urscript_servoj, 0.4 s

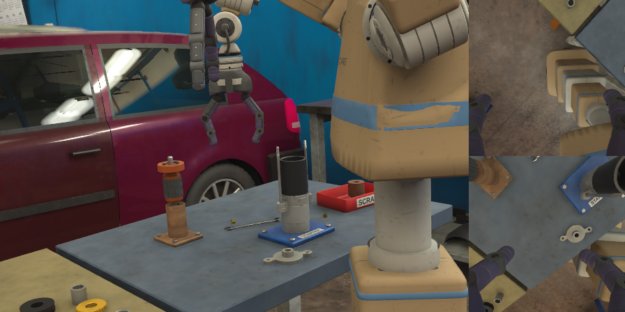R joints 127 29 -116 125 -66 22 1, 319 -214 263, 0 0 -100, -100 -3 0, 76, tips 0 -46 146, 0 46 147. L joints 159 29 -122 115 -71 54 -101, 300 240 426, 0 0 -100, 0 -100 0, 126, tips 0 75 146, 0 -74 147. Torso joints 564. Base. Camera 182 1028 470, 11 -97 -19, -99 -10 -7
servoj([2.2230, 0.5108, -2.0231, 2.1815, -1.1565, 0.3864, 0.0252]) # right
rq_move(102) # right
set_thumb([0.000, -0.046, 0.146]) # right
set_index([0.000, 0.046, 0.147]) # right
servoj([2.7671, 0.4980, -2.1360, 2.0147, -1.2361, 0.9423, -1.7657]) # left
rq_move(0) # left
set_thumb([0.000, 0.075, 0.146]) # left
set_index([0.000, -0.074, 0.147]) # left
set_torso([0.564])
set_base([0.000, 0.000, 0.0000])

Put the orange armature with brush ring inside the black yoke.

servoj([2.1905, 0.5314, -2.1184, 1.9145, -1.1929, 0.4156, -0.2799]) # right
rq_move(181) # right
set_thumb([0.000, -0.025, 0.146]) # right
set_index([0.000, 0.025, 0.147]) # right
servoj([2.7666, 0.4976, -2.1367, 2.0136, -1.2361, 0.9421, -1.7666]) # left
